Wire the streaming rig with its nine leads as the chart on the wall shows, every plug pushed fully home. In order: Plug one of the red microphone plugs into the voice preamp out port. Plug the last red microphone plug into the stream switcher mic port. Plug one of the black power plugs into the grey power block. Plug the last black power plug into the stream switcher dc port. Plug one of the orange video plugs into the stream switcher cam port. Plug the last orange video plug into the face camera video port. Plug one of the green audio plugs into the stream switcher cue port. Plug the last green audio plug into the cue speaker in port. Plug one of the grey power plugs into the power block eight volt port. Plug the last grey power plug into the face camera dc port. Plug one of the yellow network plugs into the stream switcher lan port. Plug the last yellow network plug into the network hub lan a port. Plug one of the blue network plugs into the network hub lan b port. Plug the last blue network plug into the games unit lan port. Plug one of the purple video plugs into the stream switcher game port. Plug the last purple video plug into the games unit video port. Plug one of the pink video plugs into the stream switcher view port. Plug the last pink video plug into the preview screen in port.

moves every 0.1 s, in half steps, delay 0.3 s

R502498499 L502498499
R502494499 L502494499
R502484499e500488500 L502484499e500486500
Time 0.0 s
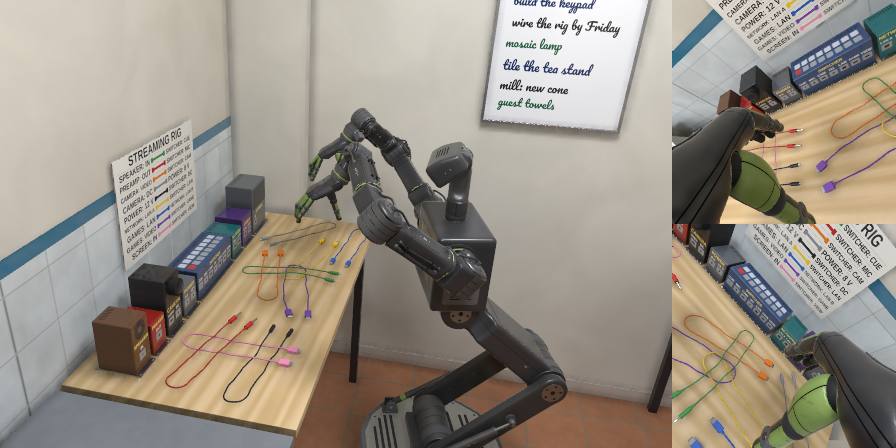C525 R505671715499600500400499495096t515488623i521606624m504606625r487607622l472604602e565665769 L498678645500600500600500505096t515512623i521394624m504394625r487393622l472396602e537647573

R503470497e500472500 L503472497e500472500
R501458496e500460500 L503460497e500460500
R503450497e500456500 L501450496e500456502
R502444499e499452498 L500444498e501452504
R502450499e500456500 L502450499e501454502
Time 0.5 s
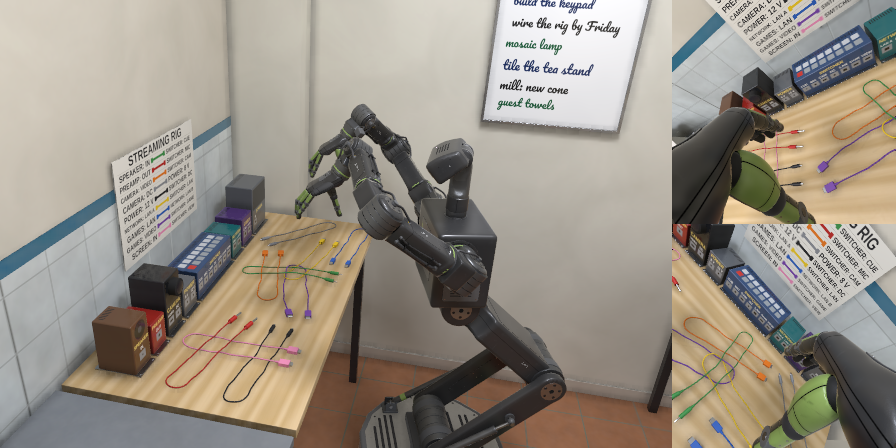C525 R506667715499600500400499495096t515488623i521606624m504606625r487607622l472604602e565662769 L498674645500600500600500505096t515512623i521394624m504394625r487393622l472396602e537644573

R502452499e500456500 L504452499e501456502
R502458499e502460500 L502458499e500458500
R503458497e500460500 L502458499e500460500
R503458497e500460500 L503458497e500460500
R503456497e500460500 L503456497e500460502
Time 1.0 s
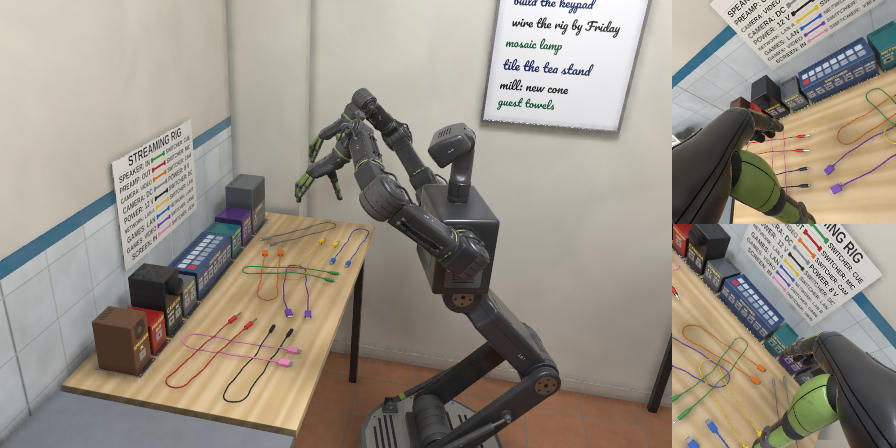C525 R505654715499600500400499495096t515488623i521606624m504606625r487607622l472604602e565649769 L498660645500600500600500505096t515512623i521394624m504394625r487393622l472396602e538632573

R502458499e500462500 L503458497e500460502
R502458499e500462502 L502460499e498462501
R502458499e501460502 L502458499e498460501
R503456497e502458500 L502456499e500458502
R503458497e500460500 L503458497e500458500
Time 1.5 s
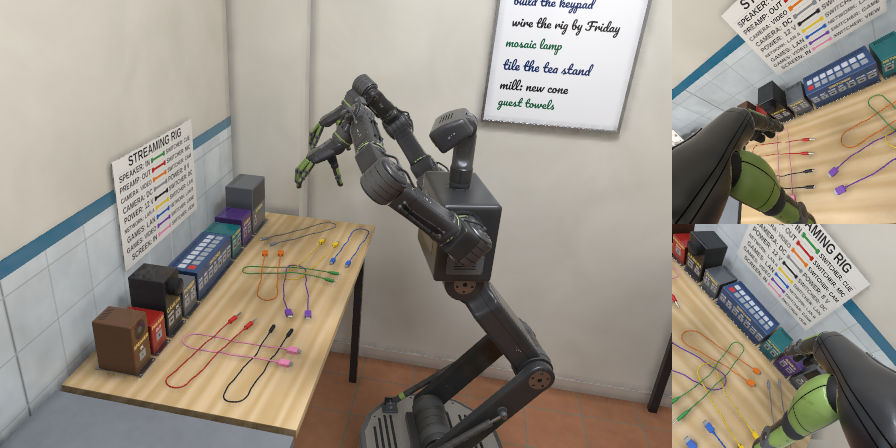C525 R505643715499600500400499495096t515488623i521606624m504606625r487607622l472604602e565638769 L498649645500600500600500505096t515512623i521394624m504394625r487393622l472396602e538621573

R505466497e501464504 L503468497e499462498
R504478499e503476505 L503480497e497472497
hold
hold
hold
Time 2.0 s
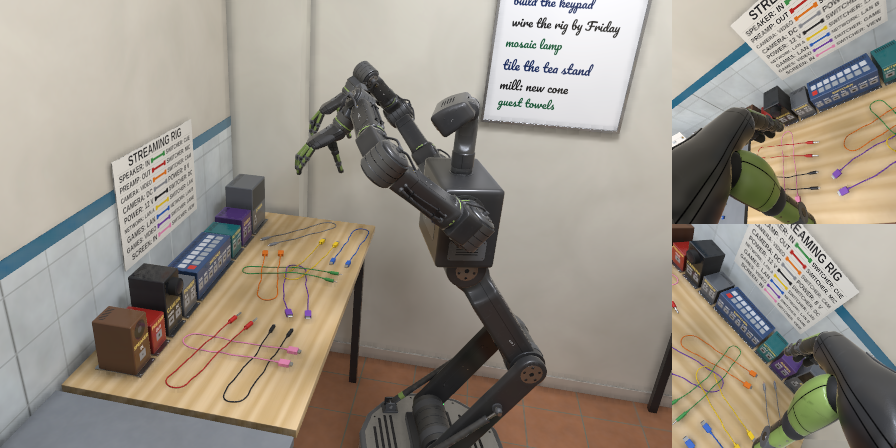C525 R506633715499600500400499495096t515488623i521606624m504606625r487607622l472604602e565628769 L498640645500600500600500505096t515512623i521394624m504394625r487393622l472396602e537610573

hold
hold
L502496499
R501498494498500500500
R499500487494500501500
R499502479488502499500
